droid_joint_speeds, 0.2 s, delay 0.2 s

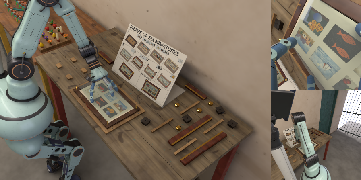R joints 17 15 139 -86 36 -27, 275 -262 58, 0 -66 -75, -2 75 -66, 124, tips 0 -49 150, 80 34 143, -69 25 148. Torso joints 220. Base. Camera -273 -1152 1075, 46 56 -69, 78 -63 1

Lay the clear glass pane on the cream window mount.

[-0.01, -0.01, 0.00, 0.01, 0.00, -0.01, 0.23, 0.000, 0.000, 0.000, 0.000, 0.000, 0.000, 0.000, 0.000, 0.000, 0.000, 0.000, 0.000, 0.00]
